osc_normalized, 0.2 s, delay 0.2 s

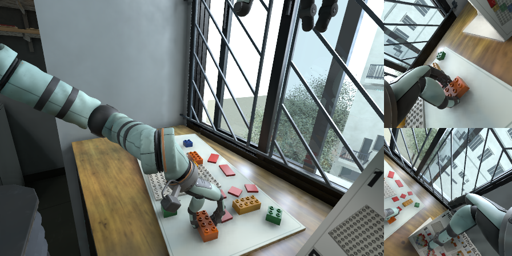R 470 -171 402, 0 0 -100, 100 0 0, 81, tips 13 -10 103, 18 89 104, 3 90 105. L 495 -46 28, 0 1 -100, -99 13 0, 28, tips 13 -18 104, 20 -59 105, 6 -59 105. Camera 296 -316 356, 47 82 -33, 88 -48 5

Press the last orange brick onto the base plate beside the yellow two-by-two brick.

[0.000, 0.000, 0.000, 0.000, 0.000, 0.000, -1.00, 0.000, 0.000, 0.000, 0.000, 0.000, 0.000, 0.000, 0.000, 0.000, 0.077, 0.111, 0.113, 0.000, 0.000, 0.000, 0.71, 0.012, -0.112, -0.039, -0.008, 0.053, -0.018, -0.005, 0.048, -0.022]
